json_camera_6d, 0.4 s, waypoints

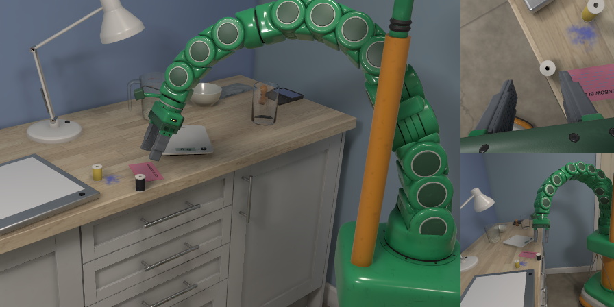R -206 -7 1626, -41 89 22, -43 -40 81, 55. Camera 793, 5 -91 -41
{"arm": {"position": [-0.206, -0.007, 1.626], "rotation": [-0.804, -0.235, -0.546, -0.431, -0.402, 0.808], "gripper": 0.055}}

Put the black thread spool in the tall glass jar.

{"arm": {"position": [-0.217, 0.006, 1.645], "rotation": [-0.824, -0.293, -0.485, -0.352, -0.406, 0.843], "gripper": 0.055}}
